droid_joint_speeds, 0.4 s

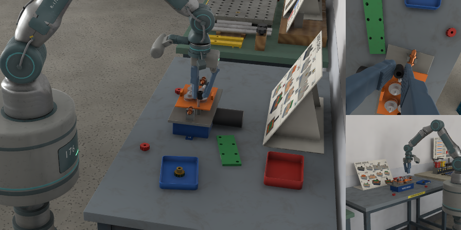R joints -18 28 103 0 49 -72, 536 166 159, -1 0 -100, -100 -1 1, 16. Torso joints 208. Base. Camera 867 -1450 941, -22 86 -46, 97 25 2

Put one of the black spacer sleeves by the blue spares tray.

[0.29, 0.20, 0.03, -0.03, -0.22, -0.84, 1.00, 0.000, 0.000, 0.000, 0.000]
